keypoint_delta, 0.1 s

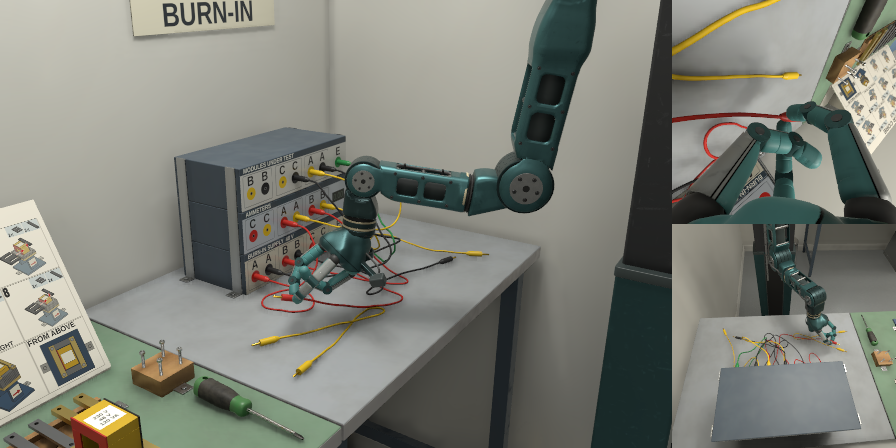R -68 522 1081, -70 68 -22, -65 -73 -20, 19, tips 0 30 106, 11 6 150, -10 6 150. Base. Camera 1441, 0 34 94, 100 1 0

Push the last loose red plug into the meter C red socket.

R535489496478485523486489536t500500500i479488485m521488485 B500500500
